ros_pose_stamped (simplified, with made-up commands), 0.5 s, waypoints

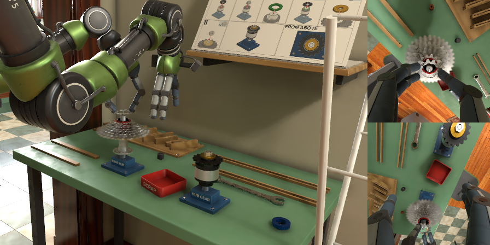R 583 12 200, 0 0 -100, -79 -61 0, 126, tips 0 -75 146, 12 74 147, -12 74 147. L 521 142 179, 0 0 -100, 88 -47 0, 34, tips 0 27 145, 12 -25 147, -12 -24 147. Base. Camera 50 -757 435, 58 76 -28, 80 -60 5
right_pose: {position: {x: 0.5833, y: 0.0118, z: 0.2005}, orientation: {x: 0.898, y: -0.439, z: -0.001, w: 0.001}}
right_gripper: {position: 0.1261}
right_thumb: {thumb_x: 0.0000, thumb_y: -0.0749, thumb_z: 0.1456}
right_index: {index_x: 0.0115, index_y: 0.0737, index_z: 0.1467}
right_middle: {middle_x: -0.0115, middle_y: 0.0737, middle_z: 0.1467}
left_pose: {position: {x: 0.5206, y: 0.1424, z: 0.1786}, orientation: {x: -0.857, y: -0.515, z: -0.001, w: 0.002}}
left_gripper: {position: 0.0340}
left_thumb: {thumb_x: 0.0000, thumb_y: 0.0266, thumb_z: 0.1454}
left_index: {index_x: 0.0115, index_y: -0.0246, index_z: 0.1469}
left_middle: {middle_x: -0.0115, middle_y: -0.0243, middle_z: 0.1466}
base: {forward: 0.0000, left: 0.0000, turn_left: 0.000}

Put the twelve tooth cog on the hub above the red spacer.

right_pose: {position: {x: 0.5837, y: 0.0120, z: 0.2004}, orientation: {x: 0.898, y: -0.439, z: -0.001, w: 0.001}}
right_index: {index_x: 0.0115, index_y: 0.0736, index_z: 0.1468}
right_middle: {middle_x: -0.0115, middle_y: 0.0736, middle_z: 0.1468}
left_pose: {position: {x: 0.5203, y: 0.1416, z: 0.1646}, orientation: {x: -0.857, y: -0.516, z: 0.002, w: 0.001}}
left_gripper: {position: 0.0192}
left_thumb: {thumb_x: 0.0000, thumb_y: 0.0187, thumb_z: 0.1435}
left_index: {index_x: 0.0115, index_y: -0.0176, index_z: 0.1450}
left_middle: {middle_x: -0.0115, middle_y: -0.0184, middle_z: 0.1448}
base: {forward: 0.0001, left: 0.0001, turn_left: 0.000}
